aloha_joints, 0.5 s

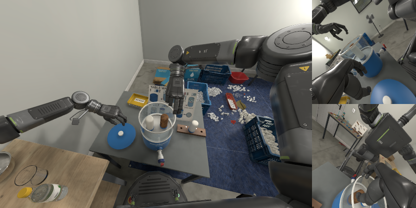R joints 114 22 -124 78 -26 98 53, 402 -123 318, -16 3 -99, -97 19 16, 50, tips 15 15 124, 24 79 125, 6 79 125, -10 40 66, -22 39 60. L joints 75 56 -92 91 134 -57 -86, 422 181 171, -4 -25 -97, 14 96 -25, 38, tips 15 -20 124, 24 -73 126, 7 -73 125, -10 -41 63, -21 -40 57. Torso joints 273. Base. Head -4 46. Camera 101 -5 696, 65 -5 -76, -7 -100 0
[1.316, 0.982, -1.613, 1.596, 2.341, -0.999, -1.503, 0.40, 0.015, -0.020, 0.124, 0.024, -0.073, 0.126, 0.007, -0.073, 0.125, -0.010, -0.041, 0.063, -0.021, -0.040, 0.057, 1.992, 0.375, -2.168, 1.354, -0.462, 1.711, 0.921, 0.52, 0.015, 0.015, 0.124, 0.024, 0.079, 0.125, 0.006, 0.079, 0.125, -0.010, 0.040, 0.066, -0.022, 0.039, 0.060, 0.273, 0.000, 0.000, 0.000, -0.070, 0.800]

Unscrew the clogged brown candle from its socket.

[1.184, 1.007, -1.347, 1.647, 2.647, -1.042, -1.561, 0.40, 0.015, -0.020, 0.124, 0.024, -0.073, 0.126, 0.006, -0.073, 0.125, -0.010, -0.041, 0.065, -0.021, -0.040, 0.059, 1.909, 0.297, -2.167, 1.284, -0.386, 1.613, 0.998, 0.52, 0.015, 0.015, 0.124, 0.024, 0.079, 0.125, 0.006, 0.079, 0.125, -0.010, 0.040, 0.066, -0.021, 0.039, 0.059, 0.273, 0.000, 0.000, 0.000, -0.070, 0.800]
